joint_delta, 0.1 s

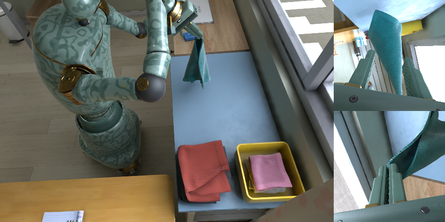R joints 122 24 -66 104 121 -138 33, 569 -89 1145, 68 -1 -74, -74 -1 -68, 3. L joints 47 23 4 104 131 -118 -30, 547 178 958, 18 -92 -35, 90 1 43, 42. Torso joints 193. Base. Camera 464 -781 1695, -3 55 -83, 100 -3 -6

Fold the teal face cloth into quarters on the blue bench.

R500500500501499500501499 B500500500
